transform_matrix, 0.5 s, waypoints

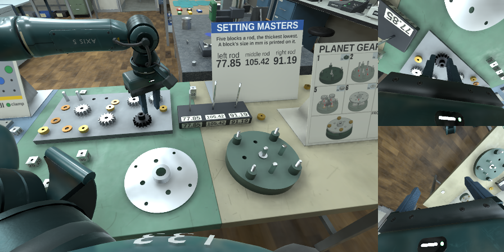R 382 -291 334, 0 0 -100, 0 100 0, 110. L 415 360 114, 4 11 -99, -92 40 0, 28. Base. Head 30 43. Camera 101 42 442, 63 37 -69, 51 -86 0
right matrix: -1.000 0.000 0.000 0.382 0.000 1.000 0.001 -0.291 0.000 0.001 -1.000 0.334; gripper: 0.110
left matrix: -0.400 -0.915 0.044 0.415 -0.909 0.403 0.110 0.360 -0.118 0.004 -0.993 0.114; gripper: 0.028
base: 0.000 0.000 0.000
head: 0.532 0.756

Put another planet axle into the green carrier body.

right matrix: -1.000 0.000 0.000 0.382 0.000 1.000 0.000 -0.291 0.000 0.000 -1.000 0.334
left matrix: -0.377 -0.925 0.053 0.407 -0.915 0.381 0.132 0.555 -0.143 0.001 -0.990 0.113
head: 0.531 0.755
